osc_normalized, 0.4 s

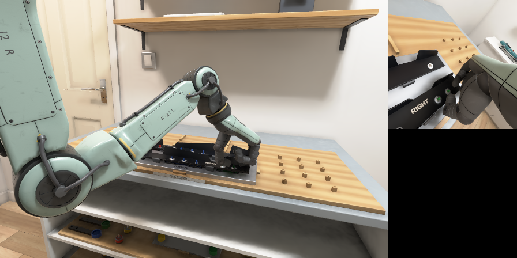R 524 -140 42, 0 5 -100, 72 -70 -4, 10, tips 23 35 129, 23 78 131, 8 52 89, -13 48 80. Base. Camera -8 -375 312, 78 56 -27, 59 -81 3

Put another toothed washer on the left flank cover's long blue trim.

[-0.002, -0.005, 0.018, 0.000, 0.000, 0.000, 0.83, 0.000, 0.012, -0.002, 0.002, -0.022, -0.001, 0.000, 0.000, 0.000, 0.000, 0.000, 0.000, 0.000, 0.000, 0.000]
